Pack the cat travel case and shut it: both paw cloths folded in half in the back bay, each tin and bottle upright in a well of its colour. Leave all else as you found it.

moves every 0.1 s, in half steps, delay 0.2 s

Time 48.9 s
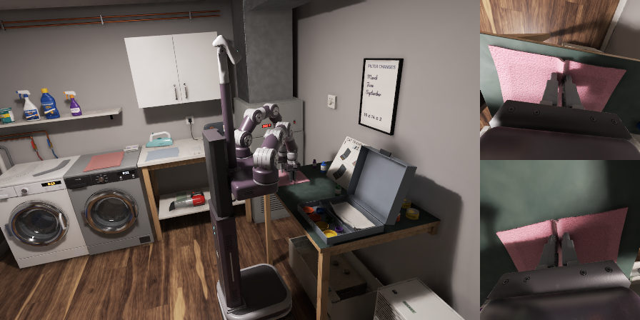C522 R574718679500600500402500478013e553613633 L562720720500600500598500522009e542598699

R498502498500500500497
L498502498500500500497
R498502498500500500497
hold
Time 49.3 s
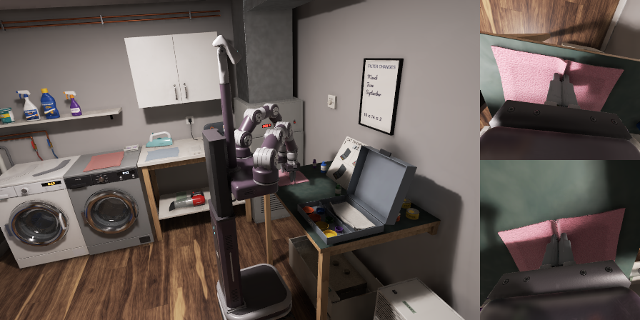C522 R574718679500600500402500478005e553613633 L562720720500600500598500522004e542598699

L498502498500500500504
R499494496 L498494498
R499472496 L499474496
R499444496500500500504 L499446496
R499418492 L499418492
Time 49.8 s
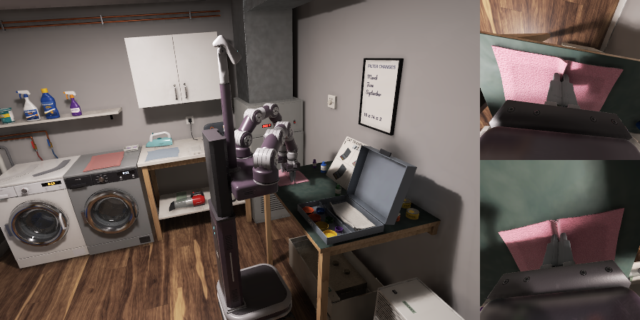C522 R574718678500600500402500478004e553613633 L562719720500600500598500522005e542598699

R499404486 L499404486
R502396476500498502500 L502396476
R509400461 L507400463500498502500
R516418434 L513418437
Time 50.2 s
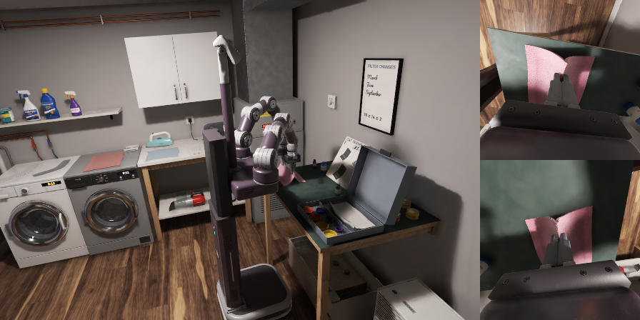C522 R574703677500600500402500478004e552600629 L563705719501600500598499522005e537585694

R520440410 L521438414
R523458394 L524456399
R524470388 L525468393
R526474389 L526472391
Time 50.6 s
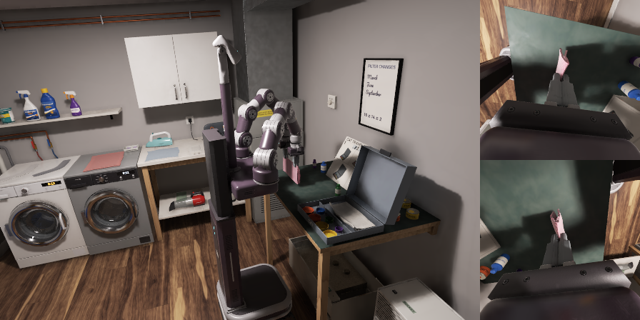C522 R578684662500600501403500477004e552582618 L567686704500600501597500523005e533572681

R526474391 L525472393
R526476391 L527474393
R530478390 L532478392
R536482391496498499500 L536482393
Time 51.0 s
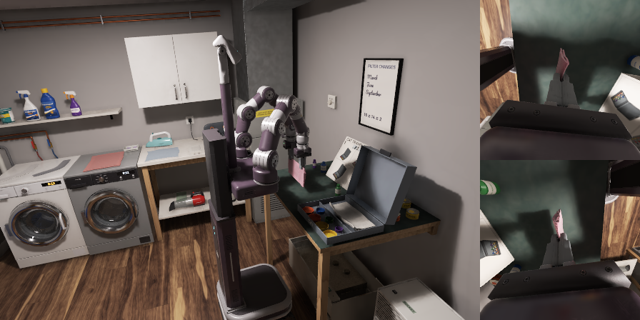C522 R583679642500600501403500477004e554571604 L572681684500600501597500523005e533567668

R539486393 L539486395498498500500
R543490394 L543488398
R545492396496500499500 L547490399
R549492397 L547494399
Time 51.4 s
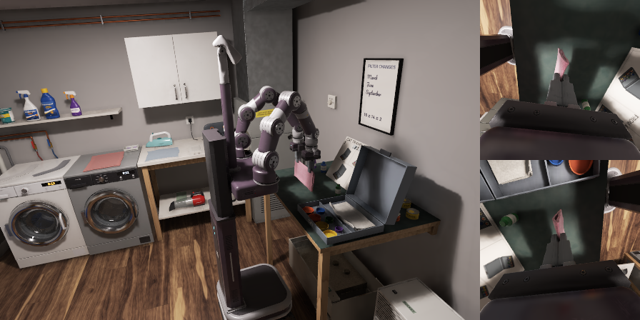C522 R592675616499600501403500476004e556565590 L581677659500600501597500524005e535565656

R549494397 L547494399
R551494399 L546494401
R551494399 L548496401500500498500
R551496399496500497500 L550496401501500494500
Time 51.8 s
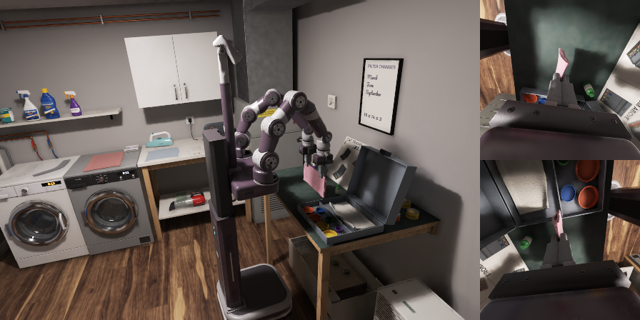C522 R602674594499600500403499476004e560563579 L591675637500600500597500524005e540569645

R553496400497498495500 L552496402502500486500
R552494402499498494500 L554494404504498478500
R557494407499500492500 L559496409505498474500
R572498417499500492500 L574498418505500472500
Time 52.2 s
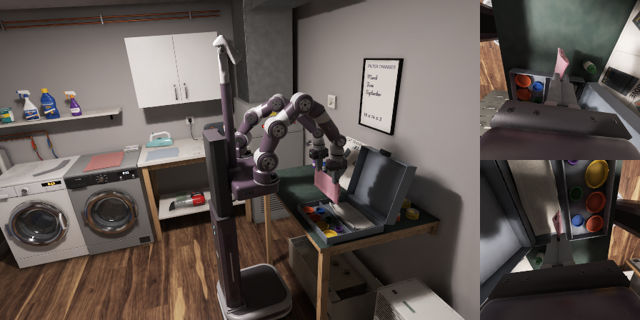C522 R612674575500600500403500476004e565565569 L602675618504600502597496524005e546575634

R587502432497500491500 L588502430507500471500
R599506447497500491500 L599506445507500471500
R605508460499500492500 L603510458505500472500
R603510468501500492500 L604512466505500474500
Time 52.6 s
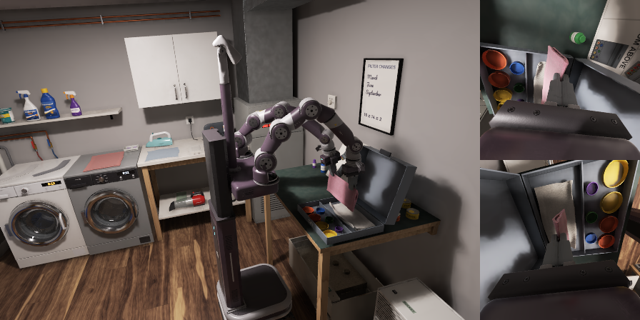C522 R630674555505600501403505476004e573570560 L620675599524597507594475523005e550583623

R592516472499500492500 L591518470504500478500
R571528480499500494500 L563532477
R535538486 L528540483
R488540488 L484542487
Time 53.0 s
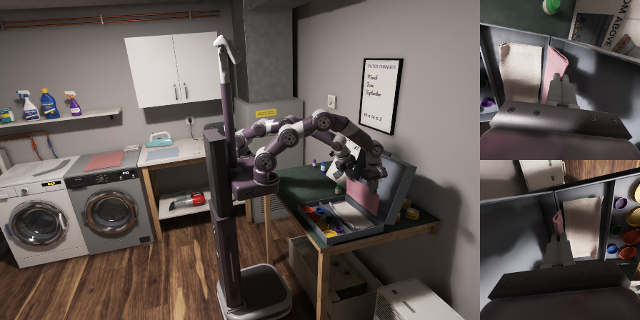C522 R651677547509600502403509476004e585583555 L641679591538592510589461522005e558602617

R451538489 L449540489
R433536490 L433538490
R431538488 L431540490
R435542488 L435544488
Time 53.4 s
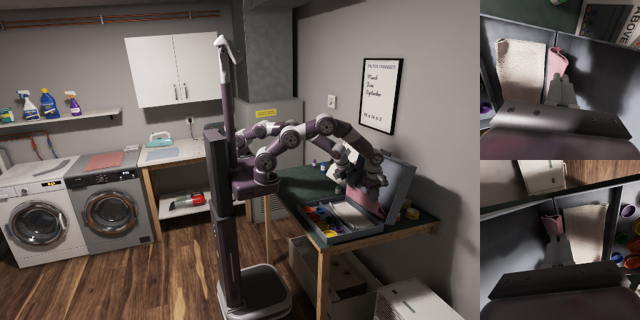C522 R648687544510600502403510476004e588587552 L637688588540591509589459522005e558607614

R439548489 L439550489
R443554490 L443556490
R447554490 L449558491
R454552494 L456554494
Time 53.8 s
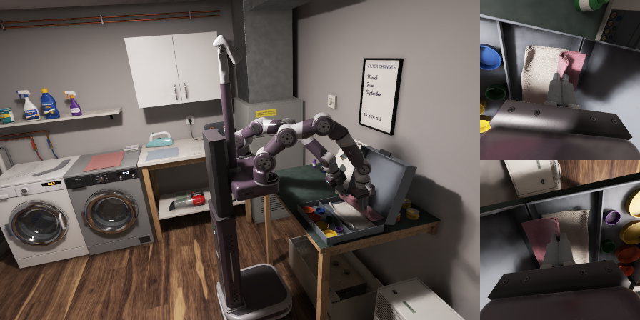C522 R636695541510600502403510476004e585586550 L625696585540591509589459522005e553604611

R461548493 L460552495
R467546494 L466550496
R474538495 L474540497
R484520499 L484522499
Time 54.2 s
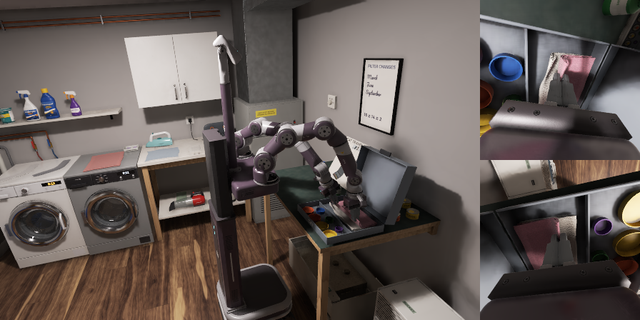C522 R626708539510600502403510476004e586590547 L615710582539592509589460522005e551608607

hold
L495500503
hold
hold
